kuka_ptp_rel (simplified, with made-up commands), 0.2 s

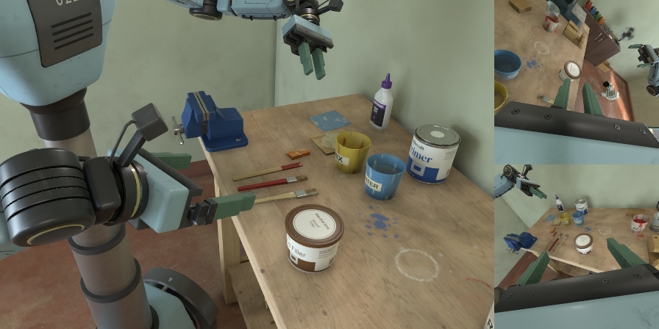R joints 28 43 -22 111 -84 63 -40, 456 -137 334, 25 87 -42, 96 -28 -1, 110. L joints -4 63 6 108 -69 57 -23, 430 331 304, 47 -74 -48, -58 -67 46, 24. Torso joints 494. Camera 689 -479 650, -38 72 -58, 89 46 -1

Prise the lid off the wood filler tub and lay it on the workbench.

R: PTP_REL {A1 -3.23, A2 -2.60, A3 -2.67, A4 -0.30, A5 -5.14, A6 -4.77, A7 -0.91}
L: PTP_REL {A1 1.97, A2 -2.69, A3 -7.10, A4 0.33, A5 -3.24, A6 -4.89, A7 7.29}
